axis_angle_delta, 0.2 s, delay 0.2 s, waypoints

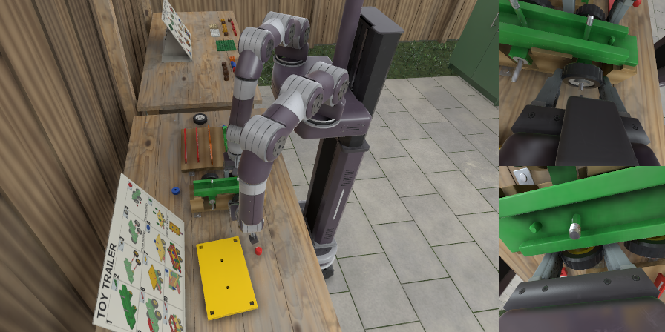R 308 139 820, 0 -6 -100, 100 0 0, 67. L 308 262 821, -1 -79 -61, -100 0 1, 67. Base. Camera 418 980 1693, -13 -71 -69, -99 15 3

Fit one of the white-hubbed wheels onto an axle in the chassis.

right position: 0.0 0.1 0.0; rotation: 0.04 -0.96 -0.29 0.1; gripper: 8.2
left position: 0.0 0.0 0.0; rotation: 0.40 -0.31 -0.86 0.4; gripper: 8.2
base: 0.0 0.0 0.0
